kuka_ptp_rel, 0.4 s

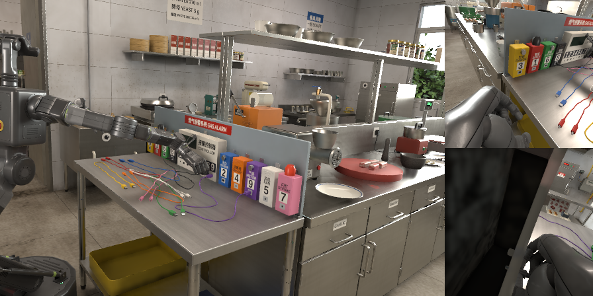R joints 56 76 -67 60 34 -75 126, 381 -808 37, 21 -37 -91, -53 -82 21, 1, tips 18 35 106, 19 55 108, 7 45 63, -11 43 55, -23 42 51. L joints 65 8 -31 57 79 -83 -3, 573 -16 135, -47 -47 -74, -71 70 0, 13, tips 15 -27 124, 15 -66 125, 6 -44 74, -10 -41 66, -21 -39 59. Torso joints 251. Base. Camera -1091 -1431 526, 92 34 -21, 36 -93 6

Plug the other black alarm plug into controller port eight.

R: PTP_REL {A1 1.94, A2 -3.33, A3 0.67, A4 -5.09, A5 -1.03, A6 -1.33, A7 -0.41}
R: GRIP(0.4)
R: SET_thumb({thumb_x -0.7, thumb_y 0.1, thumb_z -1.2})
L: PTP_REL {A1 0.05, A2 -0.05, A3 -0.01, A4 -0.16, A5 0.00, A6 0.02, A7 -0.08}
L: GRIP(13.3)
SET_base({forward -0.2, left 0.3, turn_left 0.00})
